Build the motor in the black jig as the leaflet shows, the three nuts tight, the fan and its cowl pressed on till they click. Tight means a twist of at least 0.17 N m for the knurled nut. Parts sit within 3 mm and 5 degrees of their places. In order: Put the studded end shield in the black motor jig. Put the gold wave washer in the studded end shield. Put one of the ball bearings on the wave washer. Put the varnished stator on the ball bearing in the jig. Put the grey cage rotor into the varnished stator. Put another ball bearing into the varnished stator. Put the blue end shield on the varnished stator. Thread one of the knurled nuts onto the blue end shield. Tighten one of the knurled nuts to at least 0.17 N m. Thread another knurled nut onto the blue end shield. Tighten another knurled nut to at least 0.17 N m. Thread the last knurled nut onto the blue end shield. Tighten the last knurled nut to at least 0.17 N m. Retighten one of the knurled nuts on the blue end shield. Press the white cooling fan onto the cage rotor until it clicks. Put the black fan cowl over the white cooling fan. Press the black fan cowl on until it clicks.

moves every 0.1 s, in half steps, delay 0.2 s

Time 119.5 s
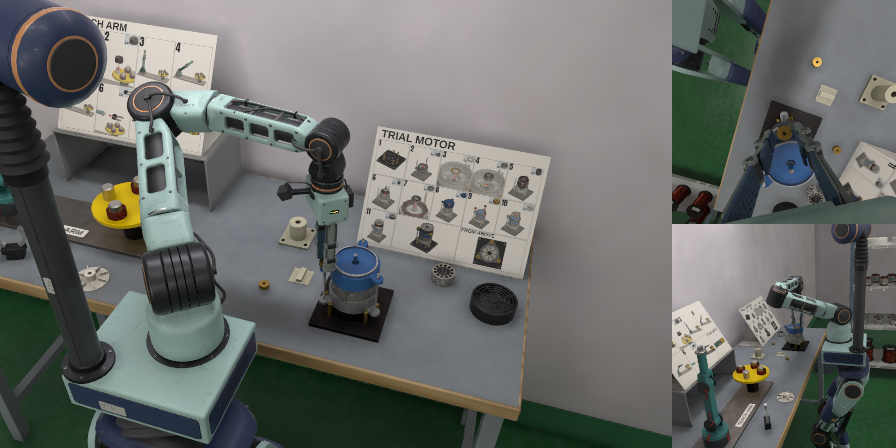C539 R505723493500600500443500582034e421651519

R500498500499392498500e492446465
R500498500497390499500
R500500500498390501500
R500500500500392500500e503442454
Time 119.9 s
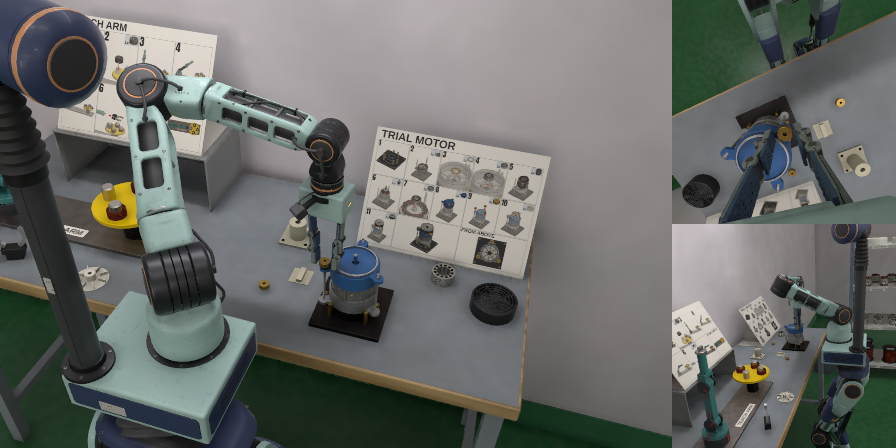C539 R505723493500600500403500523034e420638511

R500500500500390500500
R500500500499392498500
R500500500499390498500
R499500498500390500500e516446443
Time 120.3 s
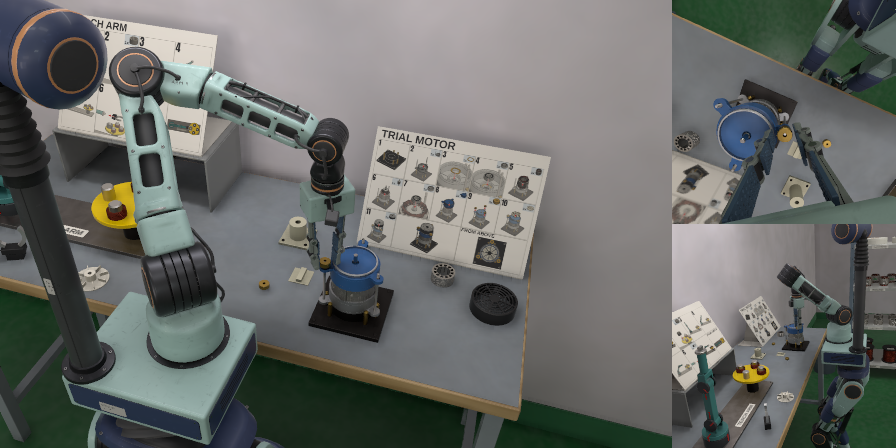C539 R505723493500600500417500445034e422625500

R500500500498390501500
R501500502498392501500
R500500500500390500500
R500498500500392500500
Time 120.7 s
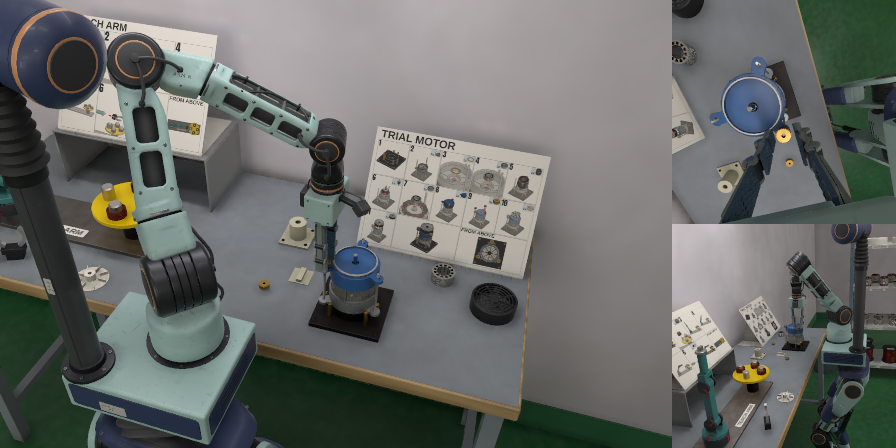C539 R505723493500600500484500401034e426614487

R500500500500392500500e534460428
R500500500500390500500
R500500500500390500500
R500500500500390500500e540476433
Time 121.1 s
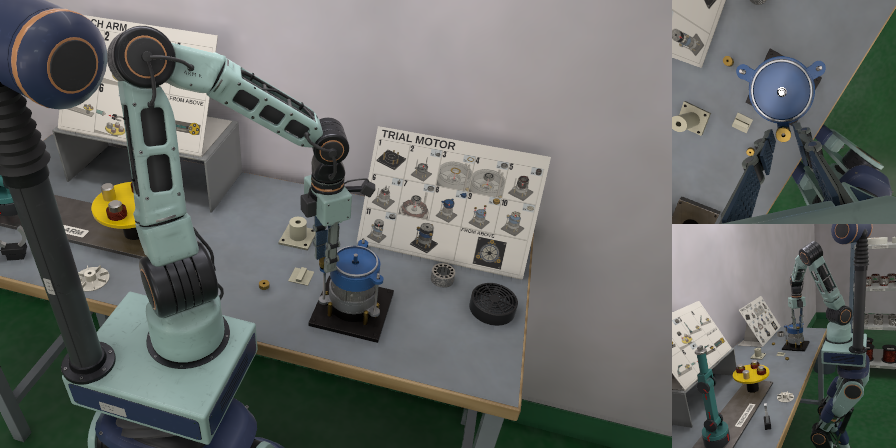C539 R505723493500600500561500421034e435605471

R500500500499392498500
R498500501500392500500e531486451
R500500500500392500500
R501500502500390500500
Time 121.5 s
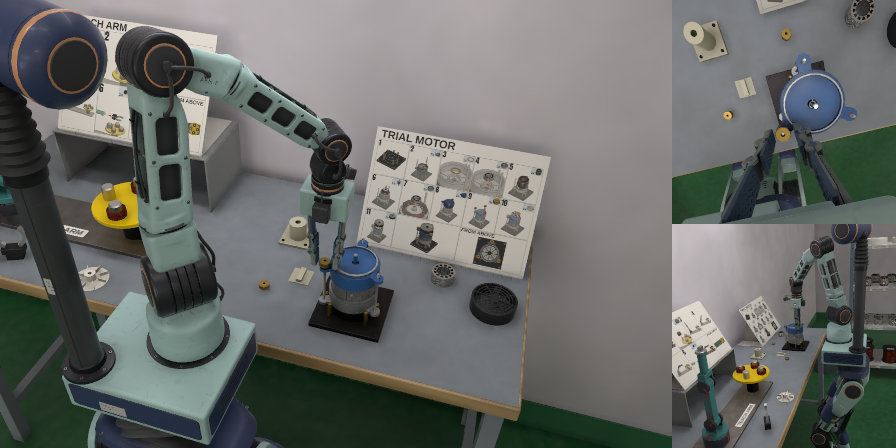C539 R505723493500600500600500491034e443601458

R500500500500390500500
R500498500500398500500
R500500500500438500500
R500500500500478500500
